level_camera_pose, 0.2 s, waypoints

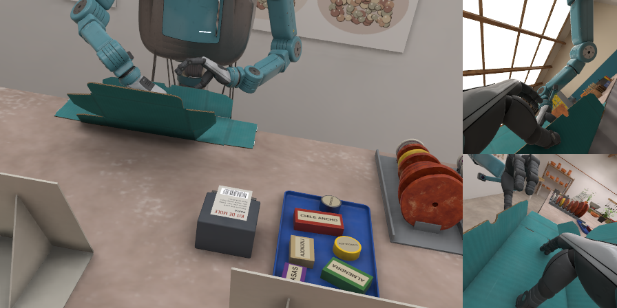R -138 730 1453, 11 97 20, 95 -4 -30, 96, tips 17 -9 122, 21 105 124, 4 107 125. L -68 646 1545, -80 45 -39, 40 89 20, 67, tips 18 -2 124, 21 -84 125, 4 -84 125. Base. Camera 747, 6 50 87, 99 -12 0
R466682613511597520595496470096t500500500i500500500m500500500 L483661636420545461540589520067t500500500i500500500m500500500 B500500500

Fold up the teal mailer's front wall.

R465685614510597522595497469096t502502501m500497502 L481662629419550469547586518054t496487500
